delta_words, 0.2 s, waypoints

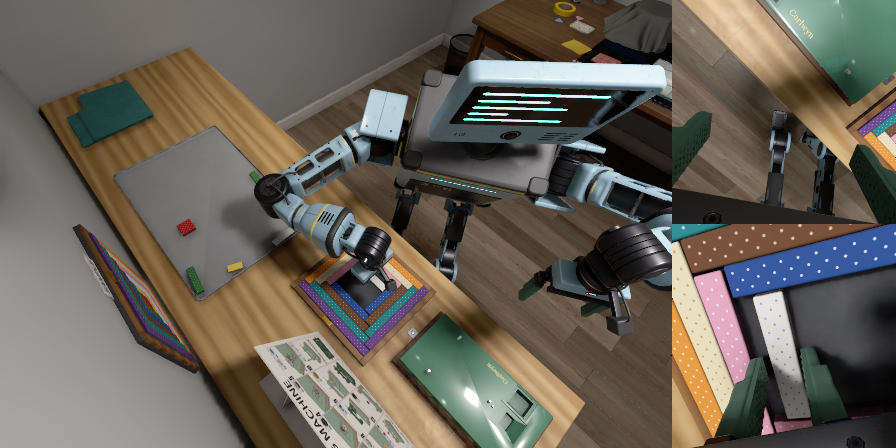R 126 917 409, 10 99 10, -73 14 -67, 28. L 451 653 236, 0 100 0, -97 0 26, 110. Base. Camera 948, 2 85 53, 100 -3 0

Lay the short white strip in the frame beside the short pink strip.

R right 8 away 8 tipaway 3 tipright 3 L right 0 B500500500
